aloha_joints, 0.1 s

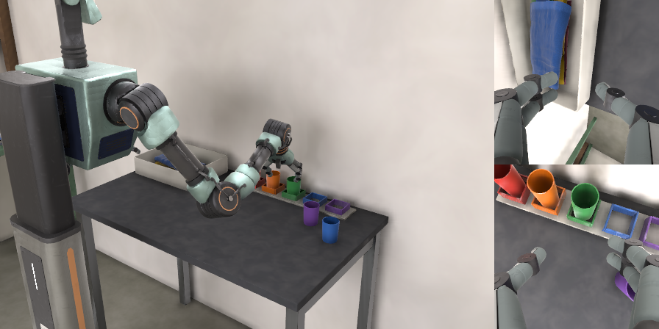R joints 18 26 100 37 -85 74, 597 -321 142, 49 20 -85, 38 -92 0, 75, tips 0 -47 145, 12 46 147, -12 46 147. L joints 0 11 134 13 -103 9, 468 250 168, 50 -5 -86, -87 0 -50, 46, tips 0 32 145, 12 -31 146, -12 -31 147. Torso joints 742. Base. Camera -750 -1200 844, 73 56 -38, 61 -79 -1
[0.003, 0.198, 2.336, 0.228, -1.794, 0.155, 0.36, 0.000, 0.032, 0.145, 0.012, -0.031, 0.146, -0.012, -0.031, 0.147, 0.306, 0.456, 1.741, 0.651, -1.489, 1.291, 0.60, 0.000, -0.047, 0.145, 0.012, 0.046, 0.147, -0.012, 0.046, 0.147, 0.742, 0.000, 0.000, 0.000]

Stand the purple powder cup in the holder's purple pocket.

[0.003, 0.197, 2.336, 0.226, -1.794, 0.154, 0.36, 0.000, 0.032, 0.145, 0.012, -0.030, 0.147, -0.012, -0.031, 0.146, 0.220, 0.586, 1.787, 0.702, -1.414, 1.434, 0.60, 0.000, -0.047, 0.145, 0.012, 0.046, 0.147, -0.012, 0.046, 0.147, 0.742, 0.000, 0.000, 0.000]
